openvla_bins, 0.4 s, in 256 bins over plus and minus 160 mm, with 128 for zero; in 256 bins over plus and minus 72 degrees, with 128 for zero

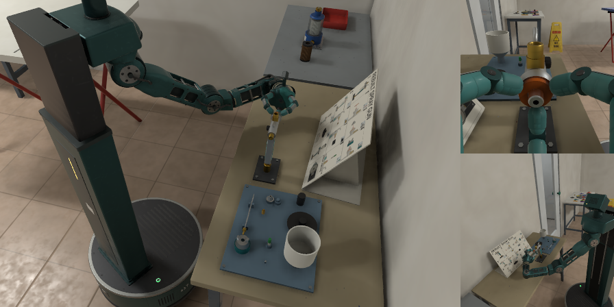R 157 -128 1222, -27 67 -69, -85 18 50, 29, tips 0 -24 139, 19 11 140, -19 11 138. Base. Camera 1735, 2 -71 -70

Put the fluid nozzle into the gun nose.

127 128 128 128 128 128 249 128 89 134 161 147 133 97 148 134 128 128 128
